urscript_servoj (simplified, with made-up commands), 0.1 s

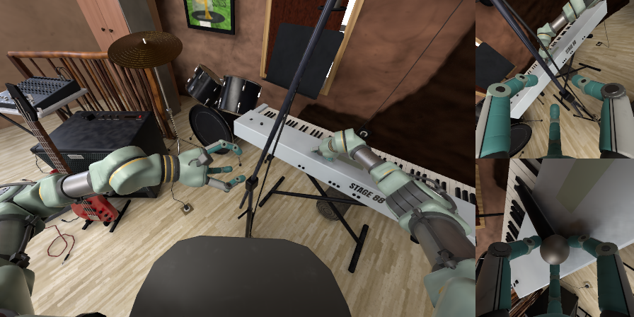R joints 59 35 -59 55 -152 59 37, 740 -389 740, 61 -10 -78, -65 49 -58, 48, tips 0 -32 146, 28 16 145, -28 16 145. L joints 56 51 -59 143 -142 53 -81, 409 24 981, 40 -84 -37, -91 -40 -8, 62, tips 0 39 147, 34 -19 147, -33 -19 147. Torso joints 290. Camera 106 3 1327, 69 3 -72, 4 -100 0
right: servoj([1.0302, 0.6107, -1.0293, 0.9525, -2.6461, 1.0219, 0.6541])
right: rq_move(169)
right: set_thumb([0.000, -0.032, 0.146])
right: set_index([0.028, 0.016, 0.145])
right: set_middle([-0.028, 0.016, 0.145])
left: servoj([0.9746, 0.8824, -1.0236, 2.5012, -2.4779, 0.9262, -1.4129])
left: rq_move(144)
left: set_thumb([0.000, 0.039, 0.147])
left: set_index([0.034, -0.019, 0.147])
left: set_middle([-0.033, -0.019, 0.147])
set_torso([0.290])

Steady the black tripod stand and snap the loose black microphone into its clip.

right: servoj([1.0332, 0.5952, -1.0275, 0.9152, -2.6353, 1.0011, 0.6421])
right: rq_move(156)
right: set_thumb([0.000, -0.036, 0.147])
right: set_index([0.031, 0.018, 0.147])
right: set_middle([-0.031, 0.018, 0.147])
left: set_middle([-0.034, -0.019, 0.147])
